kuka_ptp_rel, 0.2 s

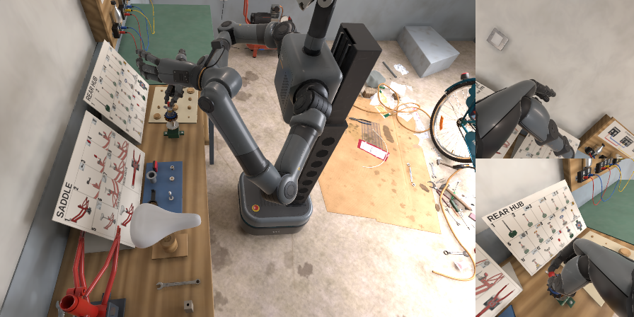R joints 61 49 -68 124 29 -88 159, 583 -14 990, 46 56 -70, 57 -78 -25, 0, tips 15 35 123, 24 57 125, 6 44 67, -13 41 58. L joints 31 59 15 115 -105 56 -96, 548 169 1320, 39 -91 -16, -92 -38 -8, 96, tips 17 13 122, 29 -106 123, 6 -107 125, -18 -107 121. Torso joints 620. Base. Camera 417 870 1754, -10 -60 -79, -99 7 7

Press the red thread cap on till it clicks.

R: PTP_REL {A1 -1.50, A2 -0.80, A3 0.72, A4 -0.39, A5 -1.23, A6 -0.25, A7 -0.76}
R: SET_thumb({thumb_x 0.0, thumb_y 1.0, thumb_z 0.0})
R: SET_index({index_x -1.0, index_y -1.0, index_z -1.0})
R: SET_middle({middle_x 0.0, middle_y 0.5, middle_z -1.1})
L: PTP_REL {A1 0.23, A2 0.05, A3 -0.10, A4 -0.17, A5 0.03, A6 0.06, A7 0.01}
SET_torso({t1 -1.0})
